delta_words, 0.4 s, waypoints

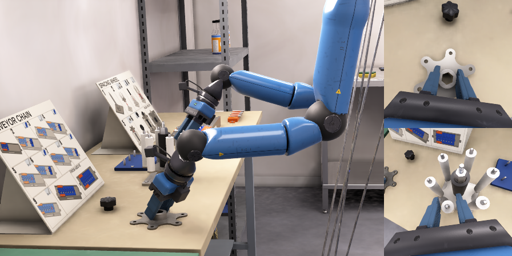R -50 387 1813, -59 78 -22, -35 0 94, 36. L -113 494 1473, -44 81 39, 67 0 75, 36. Base. Camera 517, -1 19 98, 100 5 0

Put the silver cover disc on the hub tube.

R right 28 up 60 away 16 L right 0 close 9 B500500500
